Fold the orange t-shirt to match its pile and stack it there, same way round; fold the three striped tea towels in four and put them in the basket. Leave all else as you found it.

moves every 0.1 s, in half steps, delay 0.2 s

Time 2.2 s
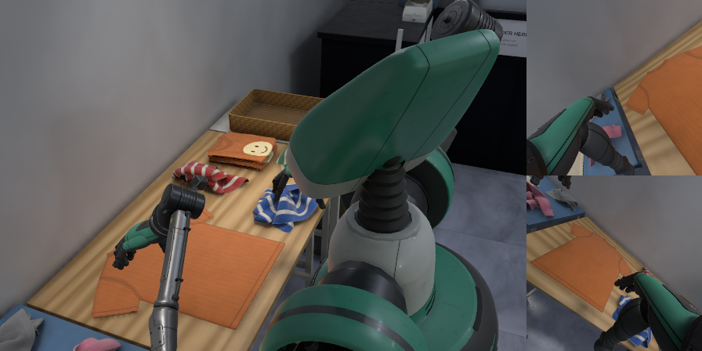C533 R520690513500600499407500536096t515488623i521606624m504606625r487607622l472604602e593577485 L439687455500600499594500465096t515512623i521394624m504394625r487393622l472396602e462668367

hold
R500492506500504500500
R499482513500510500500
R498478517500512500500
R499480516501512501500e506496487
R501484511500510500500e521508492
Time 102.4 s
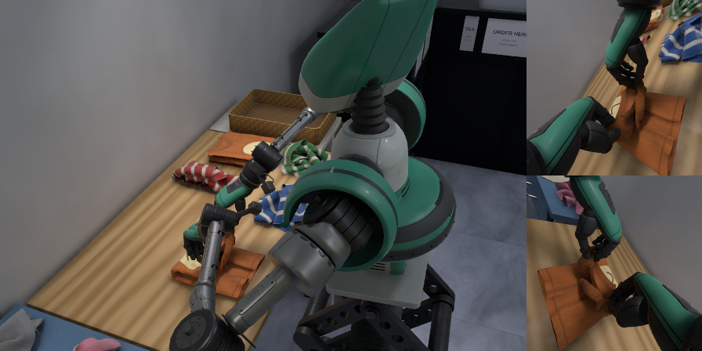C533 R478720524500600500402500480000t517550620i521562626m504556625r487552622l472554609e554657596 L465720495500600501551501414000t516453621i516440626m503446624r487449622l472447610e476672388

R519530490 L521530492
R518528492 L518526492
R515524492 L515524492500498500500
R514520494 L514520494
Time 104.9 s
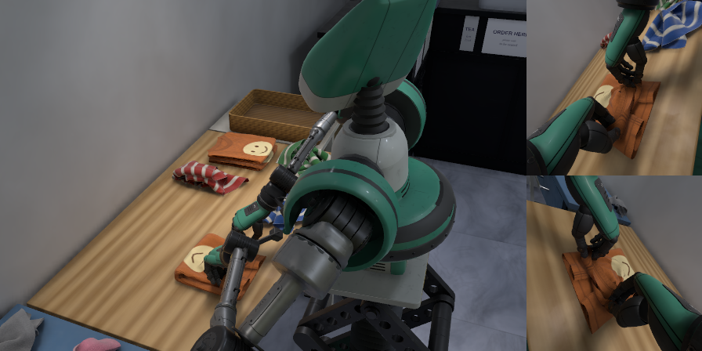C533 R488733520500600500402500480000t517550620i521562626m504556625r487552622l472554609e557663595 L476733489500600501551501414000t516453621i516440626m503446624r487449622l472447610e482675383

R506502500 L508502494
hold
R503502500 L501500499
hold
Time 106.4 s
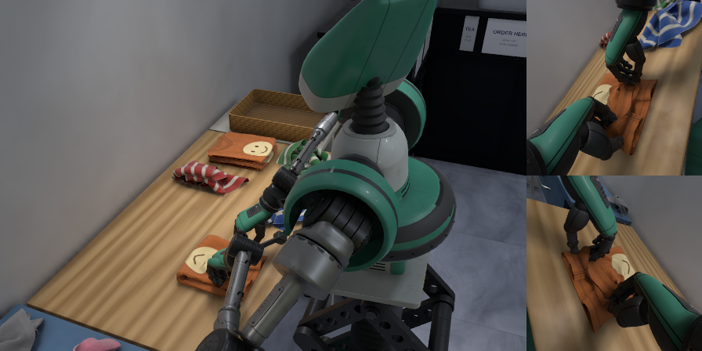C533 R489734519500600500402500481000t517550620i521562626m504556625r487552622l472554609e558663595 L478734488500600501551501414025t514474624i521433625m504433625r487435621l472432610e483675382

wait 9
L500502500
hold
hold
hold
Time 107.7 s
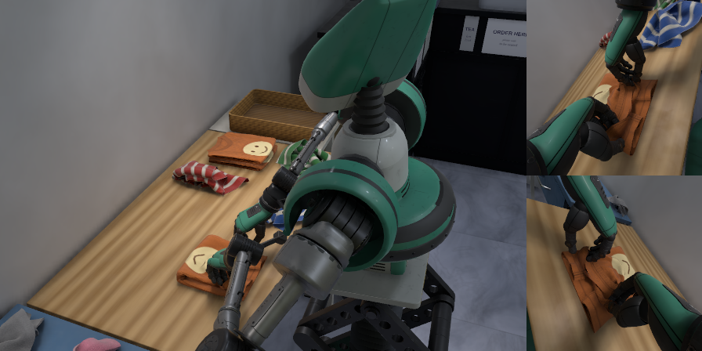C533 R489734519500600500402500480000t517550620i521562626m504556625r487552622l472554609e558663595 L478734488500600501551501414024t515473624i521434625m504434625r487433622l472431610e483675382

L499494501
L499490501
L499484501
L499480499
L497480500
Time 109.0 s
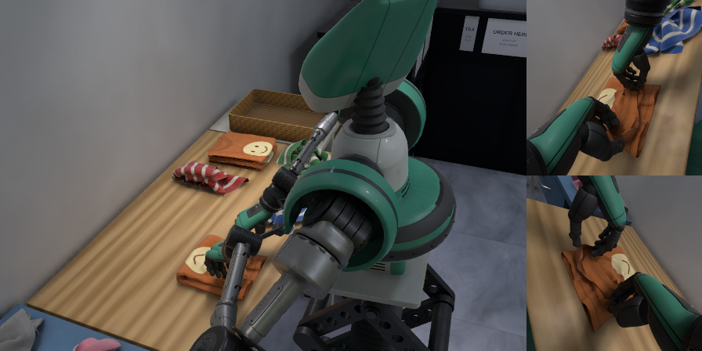C533 R489734519500600500402500480000t517550620i521562626m504556625r487552622l472554609e558663595 L477728488500600501551501414024t515473624i521434625m504434625r487433622l472431610e482673382

L477498514495500490500
L471498517494500486500
L469496520493500483500
L467494522495500485500
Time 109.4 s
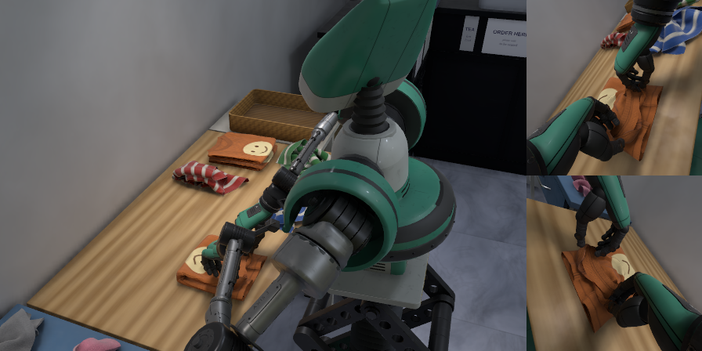C533 R489734519500600500402500481000t517550620i521562626m504556625r487552622l472554609e558663595 L474728490506600498551495414024t515473624i521434625m504434625r487433622l472431610e479673386

L470496521494500486500
L471498520494500486500
L475504516495500488500
L482512511497500492500
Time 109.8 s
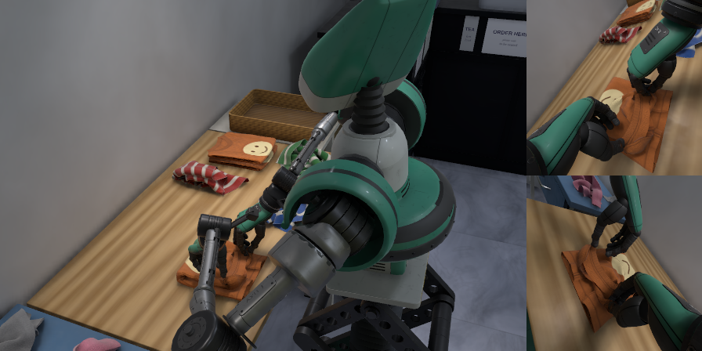C533 R489734519500600500402500481000t517550620i521562626m504556625r487552622l472554609e558663595 L467727495518598493550485415024t515473624i521434625m504434625r487433622l472431610e475673393

L492522506
L500530500
L511526494
L519514490
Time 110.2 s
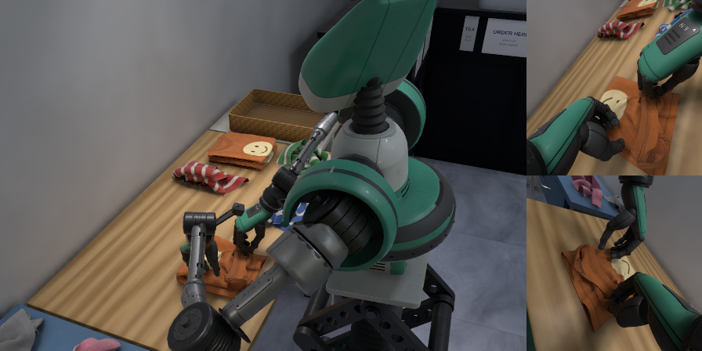C533 R489734519500600500402500480000t517550620i521562626m504556625r487552622l472554609e558663595 L464730497523597491549481415024t515473624i521434625m504434625r487433622l472431610e474675395

L528506487
L530504487e505496486
L532502486
L532500486
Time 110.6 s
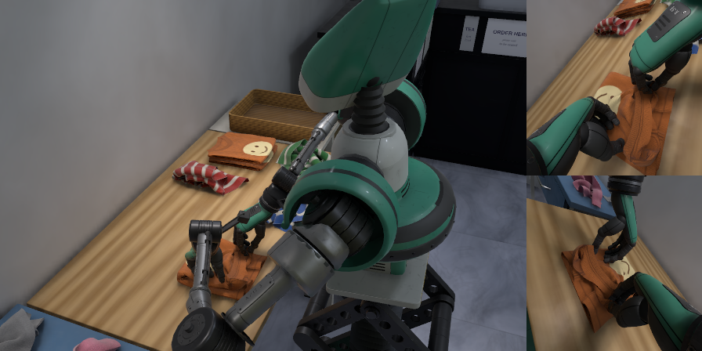C533 R489734519500600500402500480000t517550620i521562626m504556625r487552622l472554609e558663595 L470734494523597491549481415024t515473624i521434625m504434625r487433622l472431610e476675393

L533502484
L532502486
L530500484
L532500483
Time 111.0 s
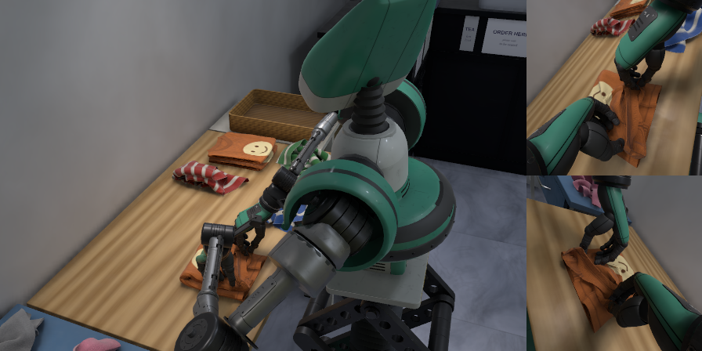C533 R489734519500600500402500480000t517550620i521562626m504556625r487552622l472554609e558663595 L476734492523597492549481415024t515473624i521434625m504434625r487433622l472431610e478675389

L533500484
L530500484
L530500484
L533500484
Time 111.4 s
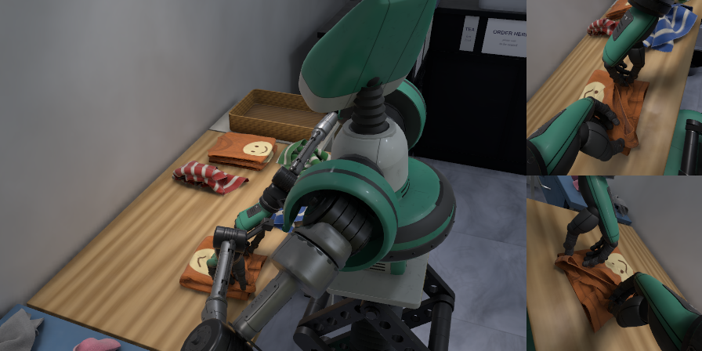C533 R489734519500600500402500480000t517550620i521562626m504556625r487552622l472554609e558663595 L483734488522597492549481415024t515473624i521434625m504434625r487433622l472431610e480675386

L533500484
L530500484
L530500484
L530498484
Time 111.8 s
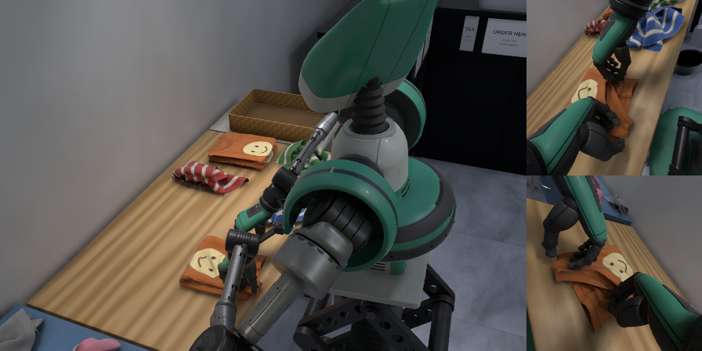C533 R489734519500600500402500480000t517550620i521562626m504556625r487552622l472554609e558663595 L490734484522597491549481415024t515473624i521434625m504434625r487433622l472431610e483675383

L522488487
L512478492
L504474496
L501476499
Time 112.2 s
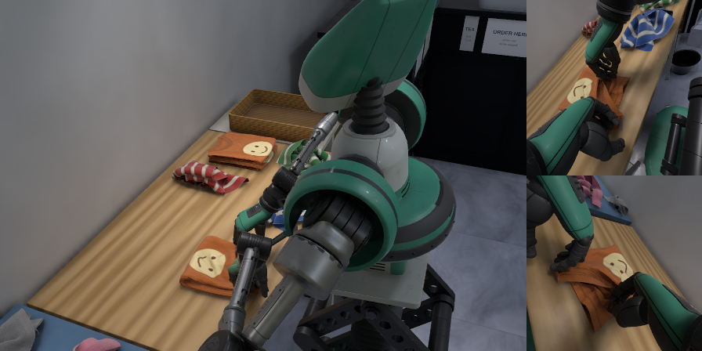C533 R489734519500600500402500480000t517550620i521562626m504556625r487552622l472554609e558663595 L495733482522597492549481415024t515473624i521434625m504434625r487433622l472431610e484674380

L500480500
L497484500
hold
hold
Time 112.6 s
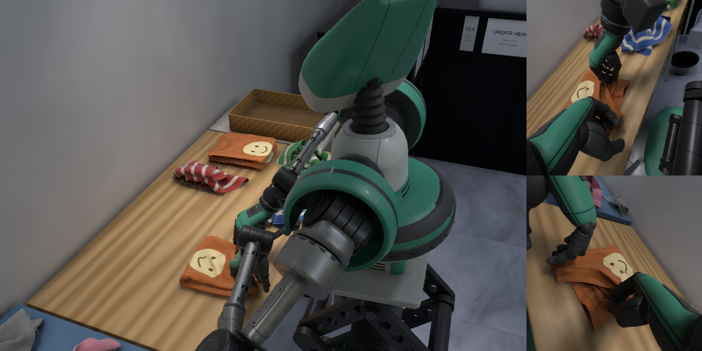C533 R489734519500600500402500480000t517550620i521562626m504556625r487552622l472554609e558663595 L495728482522597491549481415024t515473624i521434625m504434625r487433622l472431610e483673380

hold
L496500504
L491502508
L484504515e488500513
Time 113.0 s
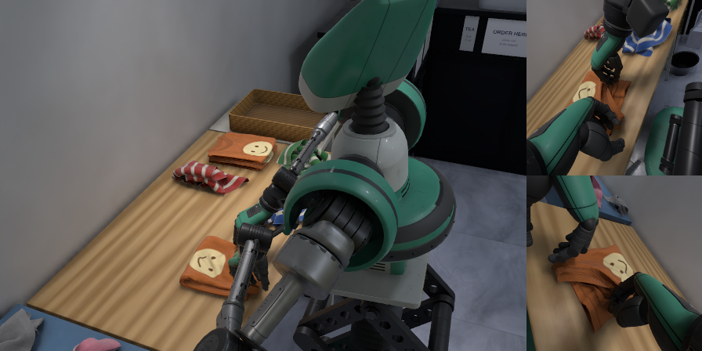C533 R489734519500600500402500480000t517550620i521562626m504556625r487552622l472554609e558663595 L494727482522597491549481415024t515473624i521434625m504434625r487433622l472431610e483673381

L478506518
L477506520
L478506518
L480512514
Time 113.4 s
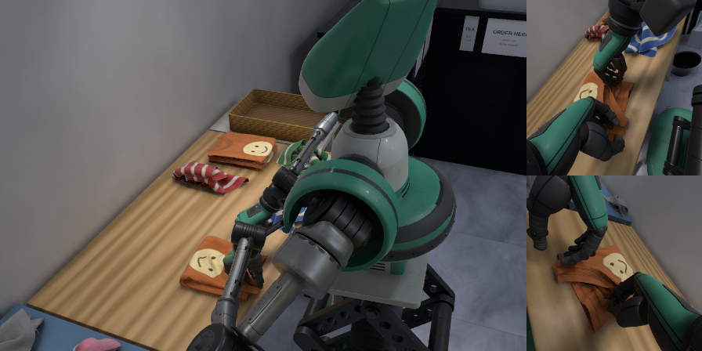C533 R489734519500600500402500480000t517550620i521562626m504556625r487552622l472554609e558663595 L490729486523597491549481415024t515473624i521434625m504434625r487433622l472431610e481673384

L484518512500500500500
L489522506
L492520503
L495516503
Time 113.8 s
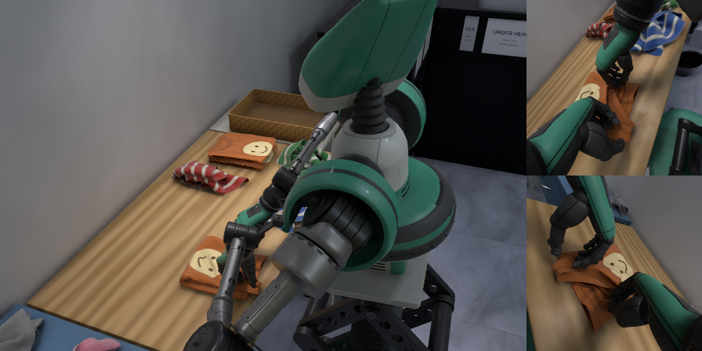C533 R489734519500600500402500480000t517550620i521562626m504556625r487552622l472554609e558663595 L487732488523597491549480415024t515473624i521434625m504434625r487433622l472431610e480675386

L495510503
L497506503
hold
hold
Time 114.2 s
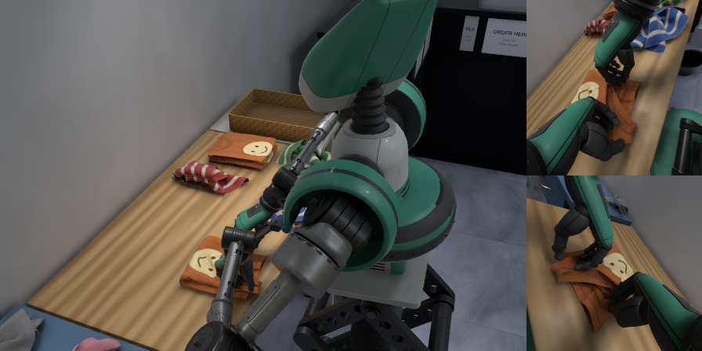C533 R489734519500600500402500480000t517550620i521562626m504556625r487552622l472554609e558663595 L486735489523597491549481415024t515473624i521434625m504434625r487433622l472431610e480676387

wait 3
L501500499
L501502499
hold
L500502500
L500502500
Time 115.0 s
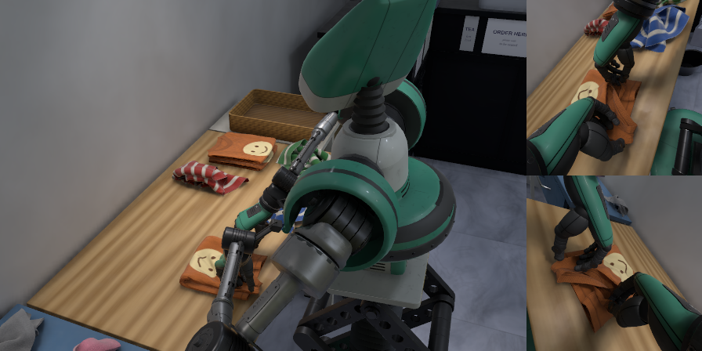C533 R489734519500600500402500480000t517550620i521562626m504556625r487552622l472554609e558663595 L486735488523597491549481415024t515473624i521434625m504434625r487433622l472431610e480676387

hold
L501502499
hold
hold
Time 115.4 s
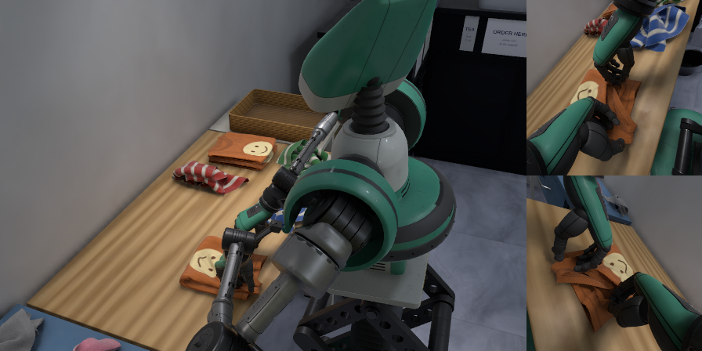C533 R489734519500600500402500480000t517550620i521562626m504556625r487552622l472554609e558663595 L486735488523597491549481415024t515473624i521434625m504434625r487433622l472431610e481676387

hold
Rt502521488i499477491r500501500l500501500
Rt500509495i500485494m500498498r500505500l500505500
Rt498489502i501497498m500506500r500508500l500510500
Rt498478504i501504499m500511501r500513500l500512500
Rt497476504i500505499m500511501r500511500
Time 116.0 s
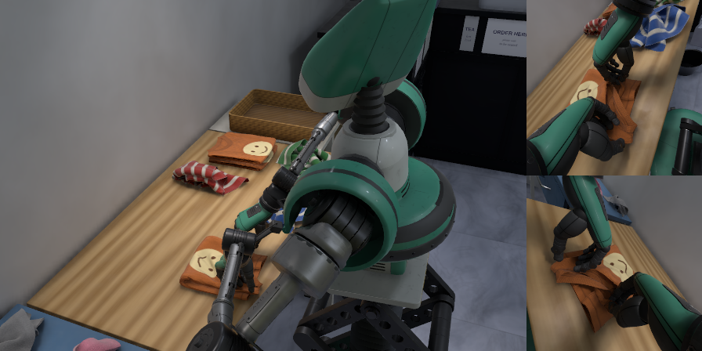C533 R489734519500600500402500480000t517546621i521561625m504558624r487557621l472560609e558663595 L486736488523597491549481415024t515473624i521434625m504434625r487433622l472431610e481676387

Rt499482503l501506500 Lm501500500
Rt500494501i500504500m500502500
hold
Rt500502500i500502501l500501500
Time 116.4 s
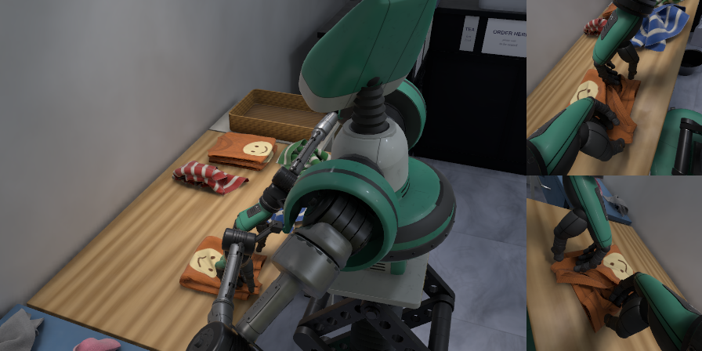C533 R489734519500600500402500480025t515526624i521567625m504566625r487567621l473568609e558663595 L486736488523597491549481415024t515473624i521434625m505434625r487433622l472431610e481676387

hold
hold
Lm499500500
Ri500500501
Ri500499500 Lr501500500
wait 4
R499500501 Lr499501500
hold
Lm500500501
hold
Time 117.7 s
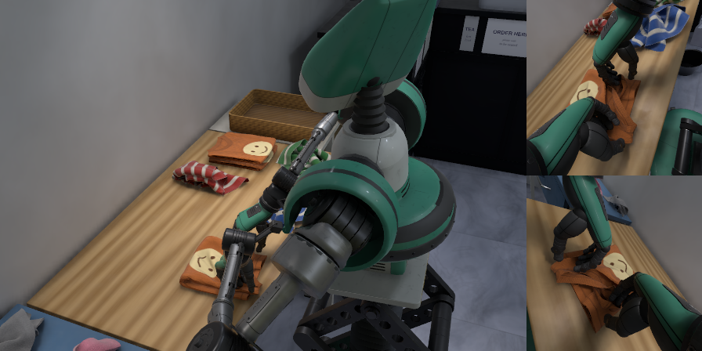C533 R489734520500600500402500480024t515527624i521566626m504566625r487567621l473569609e558663595 L486736488523597491549481415024t515473624i521434625m504434626r487434622l472431610e481676387

Ri500501500
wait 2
R499492499 Lm501500499r500499500
R497482500
R496470502
R492466503501500499500
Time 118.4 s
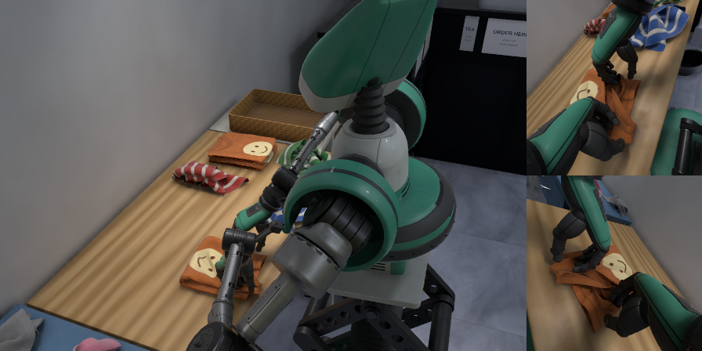C533 R489732520500600500402500480024t515527624i521567625m504566625r487567621l473569609e558663595 L486736488523597491549481415024t515473624i521434625m504434625r487433622l472431610e481676387

R478476507498500490500
R464488510493500483500 Lm499500500
R458492514492500482500
R458494514492502482500i500499500e463482496
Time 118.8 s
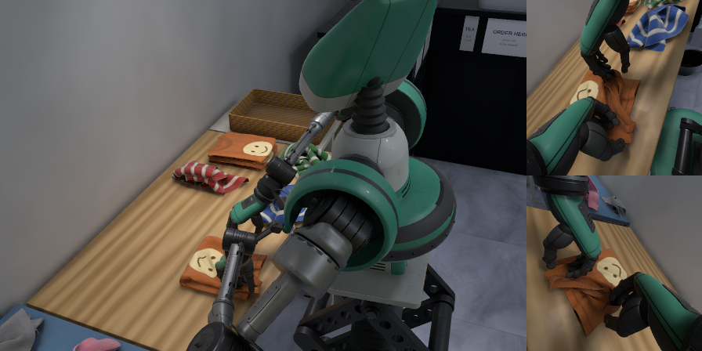C533 R485727521507600498402506480025t515527624i521567625m504566625r487567621l473569609e554660595 L486736488523597491549481415024t515473624i521434625m505434625r487433622l472431610e481676387

R462494512493502483500e464484495
R469494510495500485500 L500500500
R478496507497500489500
R485496505497500495500
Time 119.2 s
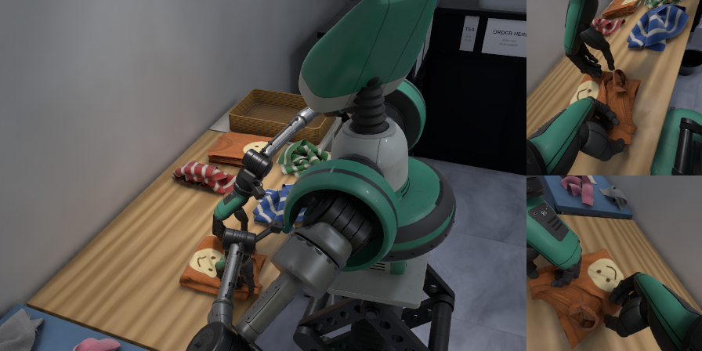C533 R477726523519598493404518480024t515527624i521566625m504566625r487567621l473569609e547657594 L486736488523597491549481415024t515473624i521434625m504434625r487433622l472431610e481676387

R492498503
R497498500499500499500
R500500500
Lm501499501
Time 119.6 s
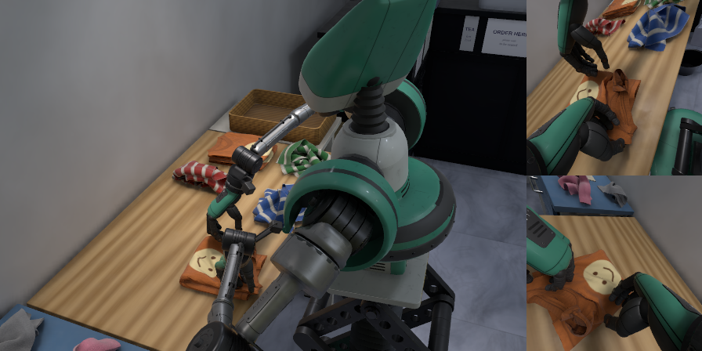C533 R475726524522597492404520480024t515527624i521566625m504566625r487567621l473569609e546657594 L486736488523597491549481415024t515473624i521434625m504434625r487433622l472431610e481676387

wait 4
Lm499500500
hold
R501504499
R503512497 Lr500501500
R504522496
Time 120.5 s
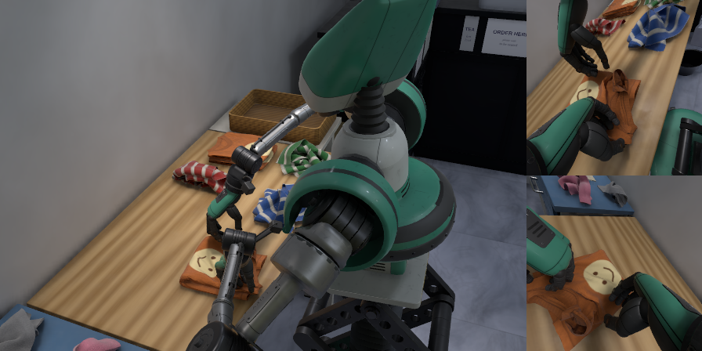C533 R475726524522597492404520480024t515527624i521566625m504566625r487567621l473569609e546657594 L486736488523597491549481415024t515473624i521434625m504434626r487433622l472431610e481676387

R504530496
R509526492
R519518490
R526510489 Lr501500500
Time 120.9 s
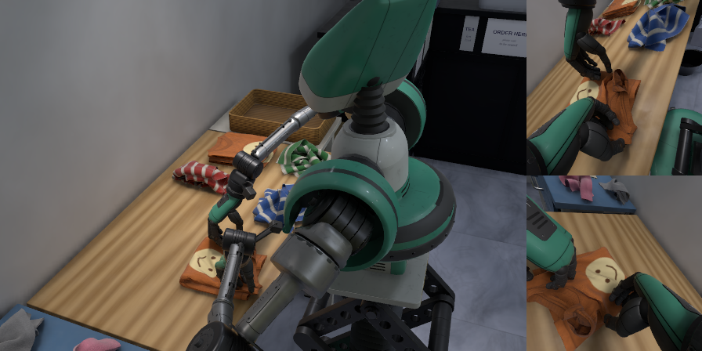C533 R476731523523597492404521480024t515527624i521566625m504566625r487567621l473569609e546660593 L486736488523597491549481415024t515473624i521434625m504434626r487434622l472431610e481676387

R532506488
R535504485 Lm500499499r500499500
R535502485
R535502485
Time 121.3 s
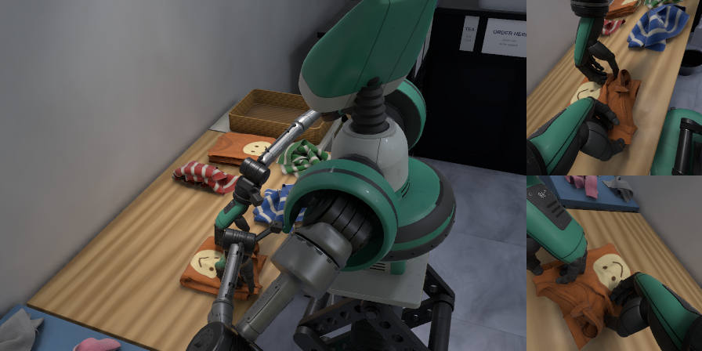C533 R482733521522597492404520480024t515527624i521566625m504566625r487567621l473569609e549661593 L486736488523597491549481415024t515473624i521434625m504434625r488434621l472431610e481676387

R535502485
R533502487 Lm500500501
R535502488e510498504
R535502485
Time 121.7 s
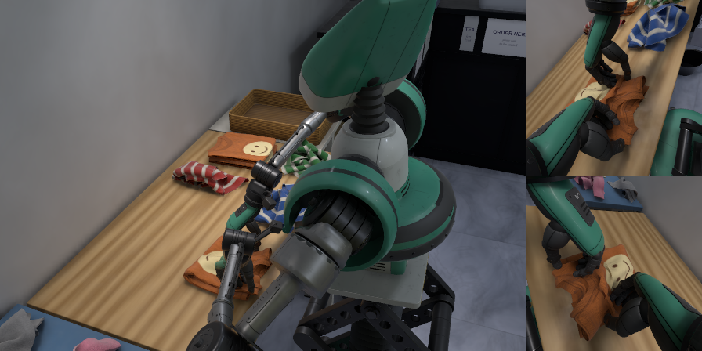C533 R489733518522597491404520480024t515527624i521566626m504566625r487567621l473569609e552662594 L486736488523597491549481415024t515473624i521434625m504433624r488433621l472431610e481676387

R535500485
R535500485i500501500
R533502487
R533500487
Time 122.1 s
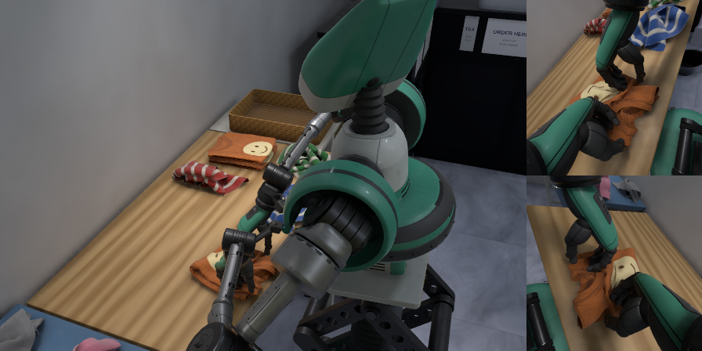C533 R496734515522597491404520480024t515527624i521566626m504566625r487567621l473569609e555662595 L486736488523597491549481415024t515473624i521434625m504434625r488433621l472431610e481676387

R532498488i500499499 Lr500501500
R522488493
R511476499
R503468505i500498500 Lm501499500
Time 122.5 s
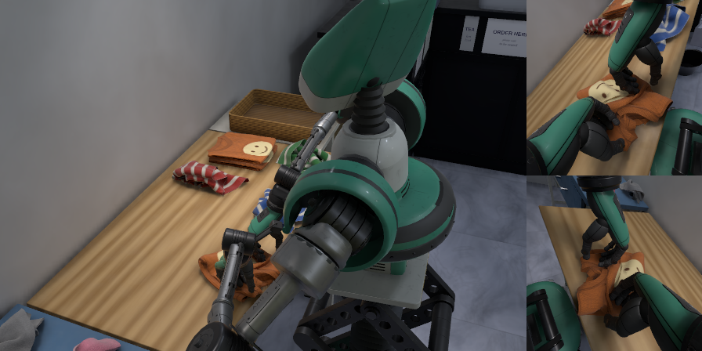C533 R503733512522597491404520480025t515527624i521567625m504566625r487567621l473569609e557663595 L486736488523597491549481415024t515473624i521434625m504434625r488433622l472431610e481676387

R501470511
R495474520501500501500
R493480526503500503500 Lm500499501
R492482530502500504500 Lr499500500
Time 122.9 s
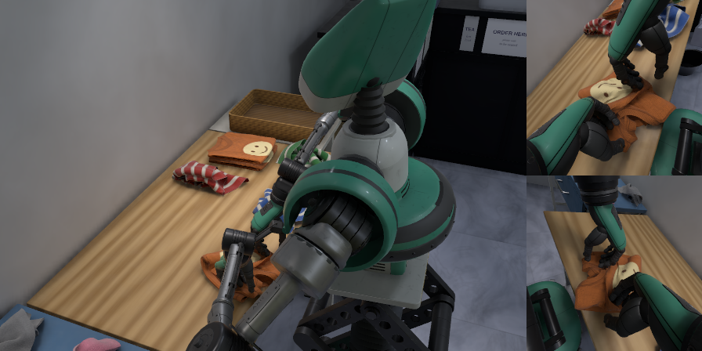C533 R504727514522597492404520480024t515527624i521566625m504566625r487567621l473569609e560659597 L486736488523597491549481415024t515473624i521434625m505434625r488433622l472431610e481676387

R490482532502500504500i500501500
R490484532502500504500
R489484530502500504500
R492484527 Lm499499500
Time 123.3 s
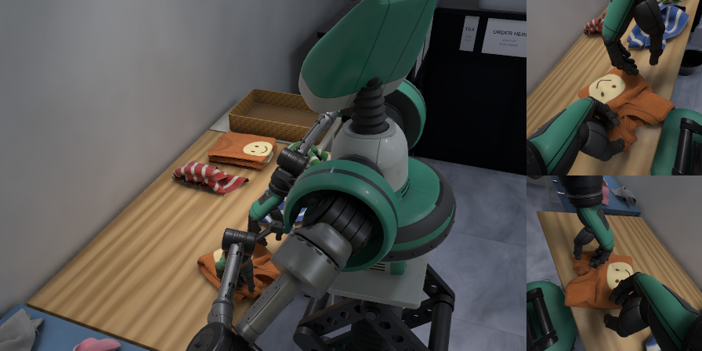C533 R502723521519598493403518481024t515527624i521566625m504566625r487567621l473569609e565655598 L486736488523597491549481415024t515473624i521434625m504434626r487433622l472431610e481676387

R493486526500500503500
R494490522502500504500 Lr501500500
R495492514
R498494509
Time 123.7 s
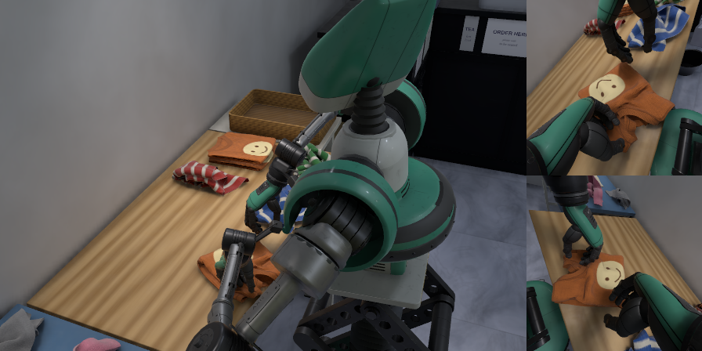C533 R500720526517598494403515481024t515527624i521566625m504566625r487567621l473569609e570652599 L486736488523597491549481415024t515473624i521434625m504434625r487433622l472431610e481676387

hold
hold
L500498500
L500488500
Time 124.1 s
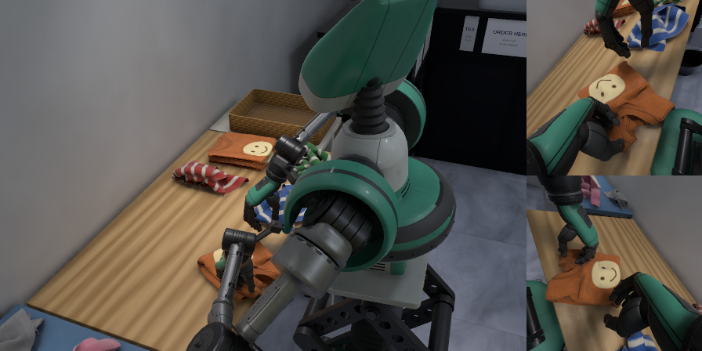C533 R499720528516599494403515481024t515527624i521566625m504566625r487567621l473569609e570651599 L486736488523597491549481415024t515473624i521434625m504433625r488433622l472431610e481676387

L500474500
L496460496
L490454491500502503500m500501500
L478460483502504504500
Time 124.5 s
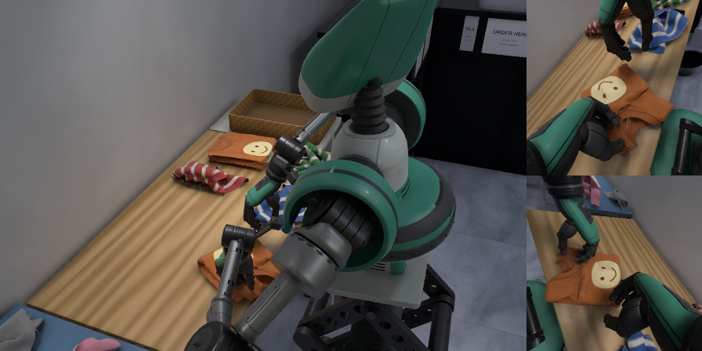C533 R499720528516599494403515481024t515527624i521566625m504566625r487567621l473569609e570651599 L485731488523597491549481415024t515473624i521434625m504433626r488433622l472431610e480675386

L466468472505504507500
L460474467505504510500
L457478464505504510500
L457478464503506508500
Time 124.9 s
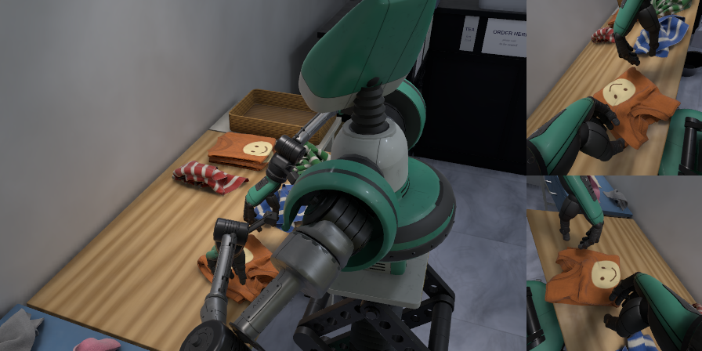C533 R499720528516599494403515481024t515527624i521566625m504566625r487567621l473569609e570651599 L479723483517598493548486413024t515473624i521434625m504434625r488433622l472431610e481668379

L457478464505506510500
L457478464505506510500
L457478464505504510500
L457478464505504510500
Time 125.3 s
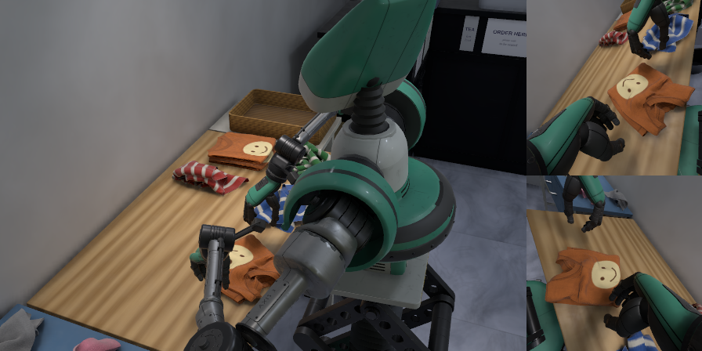C533 R499720528516599494403515481024t515527624i521566625m504566625r487567621l473569609e570651599 L469719475510599496545492411024t515473624i521434625m504434625r488433622l472431610e484659371

L458478465503504508500
L461480468503504508500
L466484472503504508500
L473488479503504505500
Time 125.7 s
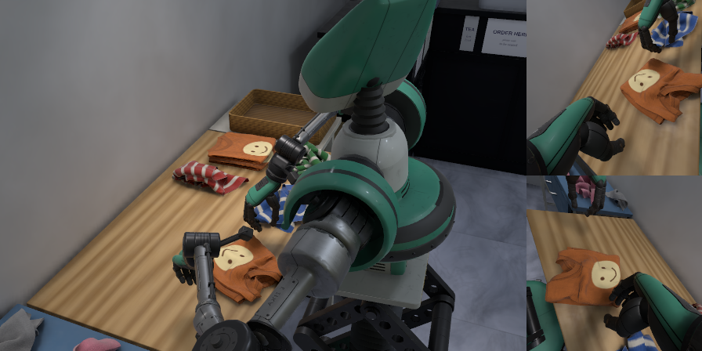C533 R499720528516599494403515481024t515527624i521566625m504566625r487567621l473569609e570651599 L459714467503600499542498409024t515473624i521434625m504434625r488433622l472431610e489651365

L482490487502502504500
L490494493
hold
hold
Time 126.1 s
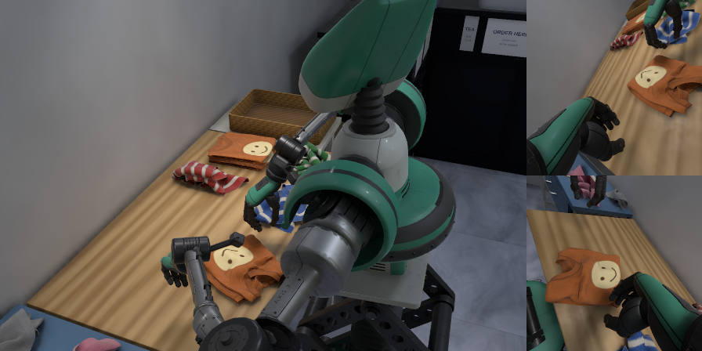C533 R499720528516599494403515481024t515527624i521566625m504566625r487567621l473569609e570651599 L456712464500600500541500409024t515473624i521434625m504434625r488433622l472431610e491648363

hold
R496500496500494500500t500494500i500506500m500506500r500506500l500506500 L499500499
R494500492500486503500t500489500i500512500m500512500r500511500l500512500 L494500495
R489502488499478504500t500484500i500516500m500516500r500515500l500516500 L490500491
R489502485499474504500t500482500i500518500m500517500r500517500l500517499e484498499 L485500489
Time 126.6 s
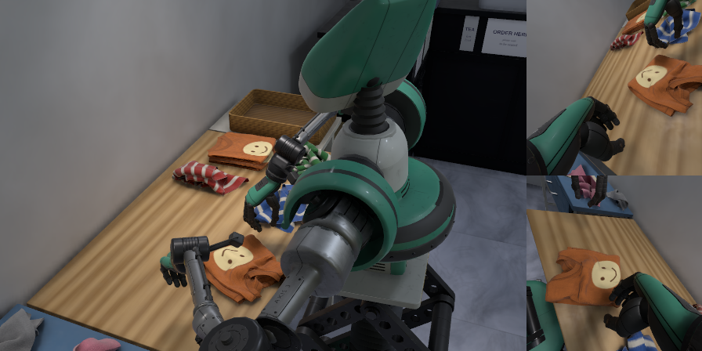C533 R499720527515599495404514476034t515522624i521572625m504572625r487572621l473574609e569651599 L455712464500600500541500409024t515473624i521434625m504434625r488433622l472431610e491648363

R488502484500470506500t500481500i500518500m500518500r500517500l500516497e480494501 L484500488
R485502484499470507500t500482500i500514500m500517500r500518500l500514496e482498500 L482500487
R486502482499470507500i500511500r500512500 L484500488
R488502484500470506500 L482500490
